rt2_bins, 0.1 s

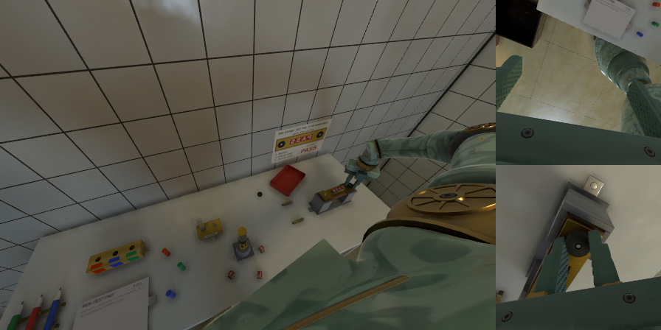R 256 -681 894, 1 0 -100, -86 -51 -1, 22. L 341 457 1450, 0 0 -100, 0 -100 0, 110. Base. Head -31 45. Camera 103 -43 1488, 60 -37 -71, -52 -85 0

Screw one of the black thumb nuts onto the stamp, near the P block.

0 128 128 128 128 128 127 255 128 128 128 128 128 128 0 128 128 128 128 128
